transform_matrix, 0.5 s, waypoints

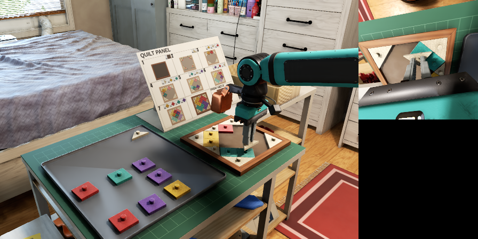R 625 24 920, 1 1 -100, -15 99 1, 13. Camera 92 699 1411, 71 -54 -45, -61 -79 -1
matrix: -0.988 -0.152 0.006 0.625 -0.152 0.988 0.008 0.024 -0.007 0.007 -1.000 0.920; gripper: 0.013

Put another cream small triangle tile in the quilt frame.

matrix: -0.989 -0.149 0.003 0.605 -0.149 0.989 -0.002 -0.009 -0.002 -0.002 -1.000 0.910; gripper: 0.010
